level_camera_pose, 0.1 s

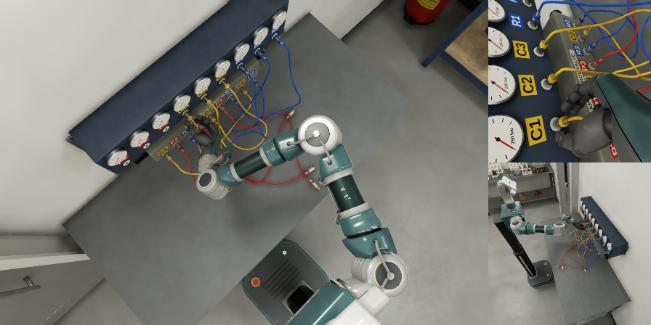R -155 991 356, -68 0 73, 56 64 52, 28, tips 14 23 124, 24 66 125, 7 68 125, -10 40 66, -22 39 60. Base. Camera 1322, 0 97 22, 100 0 0
R461748339432500573556564552028t500500500i500500500m500500500r500500500l500500500 B500500500

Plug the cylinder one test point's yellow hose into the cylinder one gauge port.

R462748339432500573556564552025t501503500m500499500
